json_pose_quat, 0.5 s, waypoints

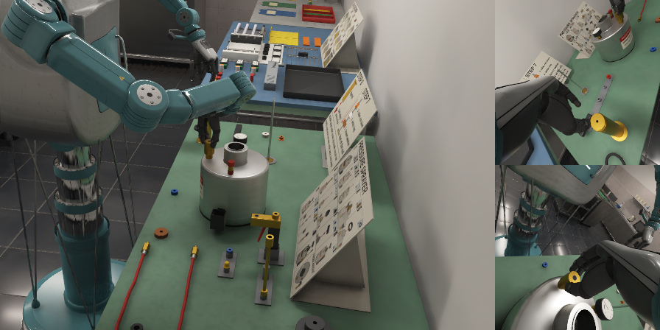R 411 -11 218, -2 0 -100, -67 74 2, 22, tips 15 26 125, 24 62 126, 7 64 125. L 330 424 250, 0 0 -100, -87 50 0, 18, tips 15 -24 124, 15 -70 125, 6 -44 74. Base. Camera 607 -1321 868, -5 88 -48, 99 10 6
{"right": {"position": [0.411, -0.011, 0.218], "rotation": [0.009, 0.358, -0.934, -0.006], "gripper": 0.022, "thumb": [0.015, 0.026, 0.125], "index": [0.024, 0.062, 0.126], "middle": [0.007, 0.064, 0.125]}, "left": {"position": [0.330, 0.424, 0.250], "rotation": [0.000, 0.500, -0.866, -0.001], "gripper": 0.018, "thumb": [0.015, -0.024, 0.124], "index": [0.015, -0.070, 0.125], "middle": [0.006, -0.044, 0.074]}, "base": [0.000, 0.000, 0.000]}

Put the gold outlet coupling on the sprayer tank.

{"right": {"position": [0.413, -0.009, 0.216], "rotation": [0.003, -0.206, -0.978, -0.014], "gripper": 0.007, "thumb": [0.017, 0.042, 0.121], "index": [0.022, 0.052, 0.123], "middle": [0.006, 0.057, 0.122]}, "left": {"position": [0.330, 0.425, 0.250], "rotation": [0.001, 0.500, -0.866, -0.001], "thumb": [0.016, -0.024, 0.124]}}
